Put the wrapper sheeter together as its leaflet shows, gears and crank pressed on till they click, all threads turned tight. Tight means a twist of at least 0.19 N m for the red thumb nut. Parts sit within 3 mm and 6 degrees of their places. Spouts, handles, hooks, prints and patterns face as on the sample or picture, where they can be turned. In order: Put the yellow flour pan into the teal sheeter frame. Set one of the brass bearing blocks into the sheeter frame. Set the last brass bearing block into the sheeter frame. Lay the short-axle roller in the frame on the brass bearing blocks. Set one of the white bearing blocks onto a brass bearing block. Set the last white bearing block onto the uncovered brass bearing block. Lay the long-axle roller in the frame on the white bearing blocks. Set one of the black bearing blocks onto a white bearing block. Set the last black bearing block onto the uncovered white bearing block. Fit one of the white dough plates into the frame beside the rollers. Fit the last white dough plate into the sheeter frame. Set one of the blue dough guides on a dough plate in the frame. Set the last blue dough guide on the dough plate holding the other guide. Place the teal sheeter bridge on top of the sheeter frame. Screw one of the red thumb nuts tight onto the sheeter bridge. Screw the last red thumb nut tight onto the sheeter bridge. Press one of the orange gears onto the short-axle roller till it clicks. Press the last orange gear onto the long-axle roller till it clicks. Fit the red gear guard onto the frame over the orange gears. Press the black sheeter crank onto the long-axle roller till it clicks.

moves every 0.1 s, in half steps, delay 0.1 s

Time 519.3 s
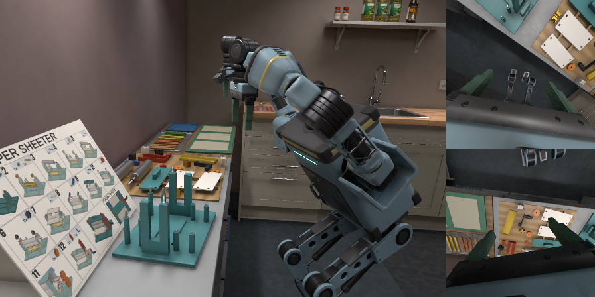C515 R509538587500600500528500404110e554512643 L517546493500600500472500596110e567528447

hold
R500496500 L500496500
R502486501e507484499 L502486501e505484503
R504472502e512468499 L504472502e507468503
R504460500499500502500e512456497 L504460502499500502500e509458504
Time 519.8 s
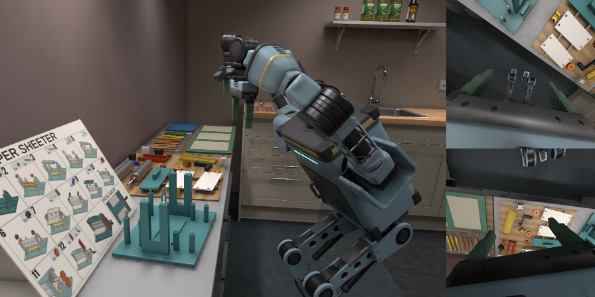C515 R509536587500600500528500404110e554511642 L517544493499600500472500596110e568527447

R503454499e512452494 L500454500e507456508
R500446500e510450489 L498444499e507452512
R498452499e506454492 L500450500e506456510
R500458500e504456495 L500458500e506460505
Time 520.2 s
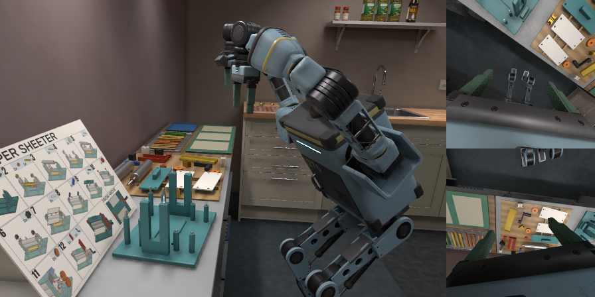C515 R510524587499600499528499404110e557500641 L518533493499600500472500596110e570517450

R500458500e506456496 L498458499e506458505
R499456502e507456494 L500458500e507456508
R497458501e504458495 L500458500e506458507
R500460500e504460497 L500460500e506460505
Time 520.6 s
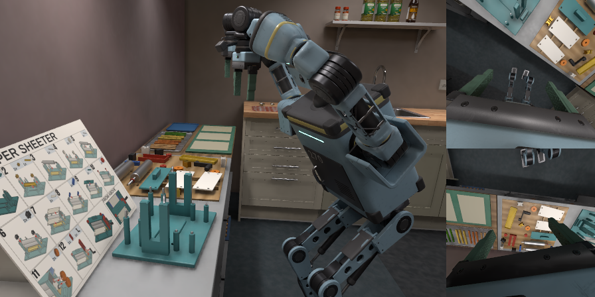C515 R510515587499600499528500404110e558491640 L518523493499600500472500596110e571508451

R500462500e504460497 L500460500e506460505
R500460500e504460495 L500460500e506460507
R498460499e504460495 L498462499e504460506
R498460499e502460496 L498462499e504460506
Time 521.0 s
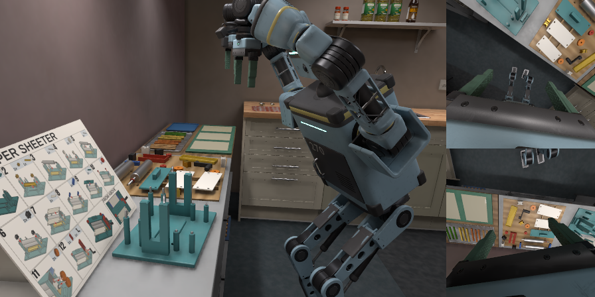C515 R510506587499600499528500404110e559482639 L518514493499600500472500596110e572499453

R498460499e500460496 L498458499e504458506
R498462499e498462499 L499462502e505460504
R498474499e498464504 L499474502e503464499
R498486499e498478504 L498488499501500498500e501478498
